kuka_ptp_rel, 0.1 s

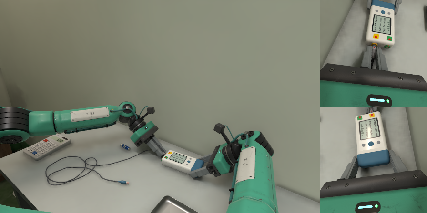R joints 47 38 -37 56 -81 87 -89, 691 -327 19, -1 75 -66, 100 0 0, 70. L joints 54 -4 -51 48 -98 61 -64, 702 -178 21, 0 -79 -61, -100 0 0, 10. Torso joints 629. Camera 159 -461 458, 81 44 -38, 49 -87 3

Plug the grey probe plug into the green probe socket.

R: GRIP(59.8)
L: PTP_REL {A1 -0.33, A2 0.68, A3 -0.04, A4 1.06, A5 -0.03, A6 0.15, A7 0.36}
L: GRIP(0.0)
